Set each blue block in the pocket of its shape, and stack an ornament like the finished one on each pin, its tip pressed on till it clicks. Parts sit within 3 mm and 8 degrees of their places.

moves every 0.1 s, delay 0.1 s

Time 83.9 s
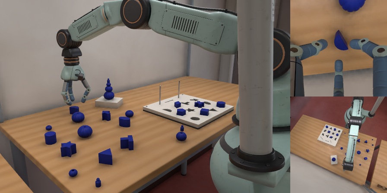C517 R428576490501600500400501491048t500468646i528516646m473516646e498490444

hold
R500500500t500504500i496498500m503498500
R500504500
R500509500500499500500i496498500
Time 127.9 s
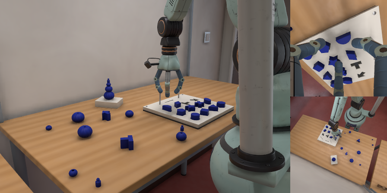C517 R521563484501600501512499599056t500464646i531518646m469518646e547434433

R449499493500476501500
R448500492500476501500
R448502492500476501500
R449504493500477501500
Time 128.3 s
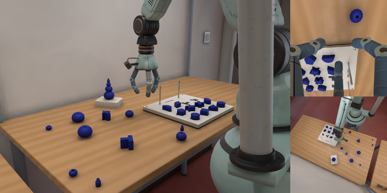C517 R499563480501600500476500597056t500464646i531518646m469518646e538437433

R450506493500478501500
R450508493500477501500
R453513493500478500500
R456519493500481501500
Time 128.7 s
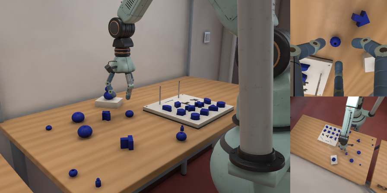C517 R480565478500600500448500586056t500464646i531518646m469518646e526444435

R469523495500488501500
R482524497500495501500
R493515499
R499505500500500501500
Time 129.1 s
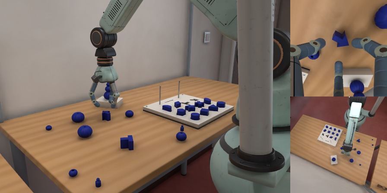C517 R463575475501600500429500571056t500464646i531518646m469518646e516454437

hold
hold
R500504498t500504500i496498500m503498500
R500509497500499500500
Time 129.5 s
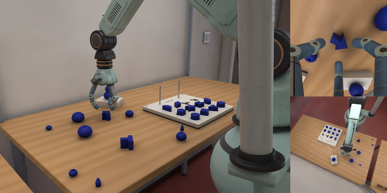C517 R463576475500600500429500571056t500464646i531518646m469518646e516455437

R500513497t500504500
R500514498t500504500i496498500m503498500
R500511499t500504500i496498500
R501508500t500504500i496498500m503498500
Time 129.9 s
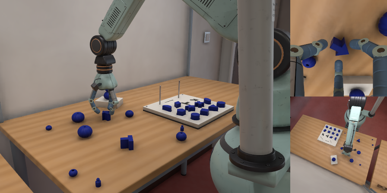C517 R462581474500600500429500570047t500469646i527516646m473516646e514457438

Rt500504500i496498500m503498500
R500501500t500504500i497498500m503498500
Rt500504500i497498500m503498500
Rt500504500i497498500m503498500
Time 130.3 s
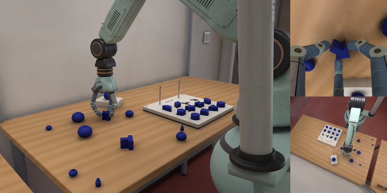C517 R463583474500600500429500570037t500474646i523513646m476514646e513458438

Rt500504500i496498500m503498500
Rt500499500i501500500m503499501
Rt500499500i501500500m503498501
R500499500t500503499i496497498m502499499
R500490500t500508498i491495497m506496497
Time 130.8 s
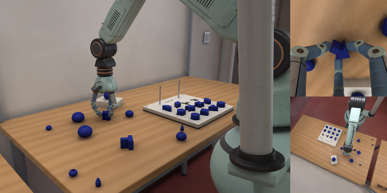C517 R463583474500600500429500570033t500476647i522513647m479512647e513458438

R501479501500501500500
R505466503500505500500m506496497
R511457506500511500500i493495497
R520454510499519500500
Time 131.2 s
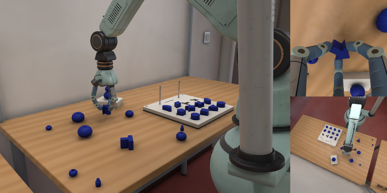C517 R463574474500600501431499572030t500478647i520512646m480511646e517453436

R528457514499526499500t500507497i492494496m507496497
R535464518500530499500t500508497i491494496m508496497
R541471522500531499500t500509496i490493495m509495496
R545478524500531499500
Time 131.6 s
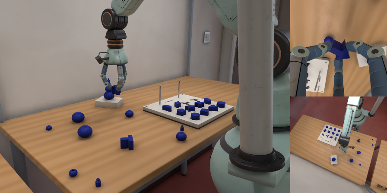C517 R475556480500600500461500592029t500478647i519512646m480512646e529442433

R547483525500531499500
R546489525500530500500t500508497
R547493525500530500500
R548496526500531499500
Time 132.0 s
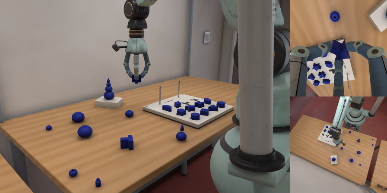C517 R495548491499600500506500600029t500478646i519512646m480512646e540436434

R549498526500531499500
R549500526500531499500
R548502526500530499500
R549505526500531499500
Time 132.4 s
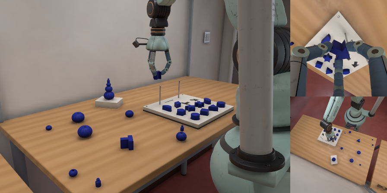C517 R516547502499600500551500586029t500478646i519512646m480512646e547435437

R548507526500531499500
R548510526500530499500
R547515525501530499500
R544521524501530499500
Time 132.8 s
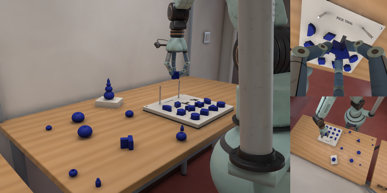C517 R537550513500600499584501554029t500478646i519512646m480512646e554438444

R541527522501530499500
R535535518500527500500
R526540514500521500500
R515539509501512499500
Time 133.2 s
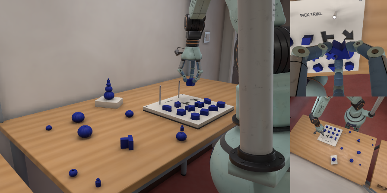C517 R555562523499600499599501513029t500478646i519512646m480512646e559444455

R506531504501505499500
R501518501
Rt500507497i492494496m507496497
Rt500506497i493495497m505497498
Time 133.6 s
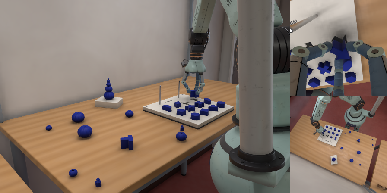C517 R560575525500600499600500501029t500478646i519512646m480512646e560451462

hold
R500500500
R500503500
R501505500
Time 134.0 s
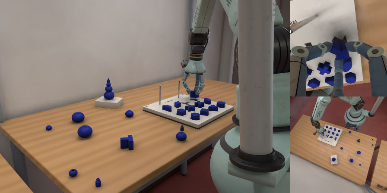C517 R559575525500600500600500501029t500478646i519512646m480512646e560451462

R501505500
R501505500
R500506500
R500507500
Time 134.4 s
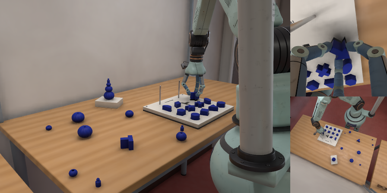C517 R560577525500600500600500501029t500478646i519512646m480512646e560453463

R500508500
R500508500
R500506500
R500505500
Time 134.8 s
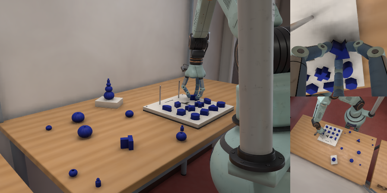C517 R560580525500600500600500501029t500478646i519512646m480512646e560454465

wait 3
R500500500t500504499i495496498m504498499
Rt500502500i498499500m502499500
Rt500499500i501501500m499501500
R500500500t500497500i503502500m497502500
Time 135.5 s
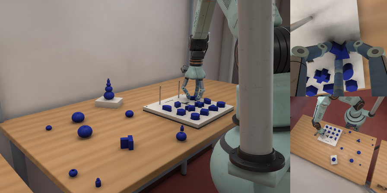C517 R560581525500600500600500501031t500477646i520512646m479512646e560455465

Rt500495500i504502500m496502500
R500498500t500493500i506503500m494503500
R500487500i505502500m496502500
R499474498500499500500i503501500
